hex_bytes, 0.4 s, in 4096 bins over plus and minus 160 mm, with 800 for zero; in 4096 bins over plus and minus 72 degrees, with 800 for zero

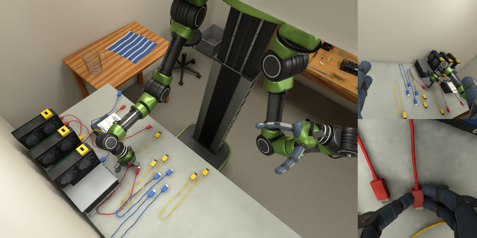R -174 1058 417, 1 100 5, -95 0 30, 10, tips 0 -13 143, 12 14 146, -12 15 146. L 331 589 300, -91 29 -29, -39 -34 86, 126, tips 0 75 145, 12 -74 147, -12 -74 147. Base. Camera 1934, 6 83 55, 100 -7 0

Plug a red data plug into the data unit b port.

7FC7FE71E800800800FFF8008008008007F07EF8007F17EF800800800800800800000800800800800800800800800800800800800
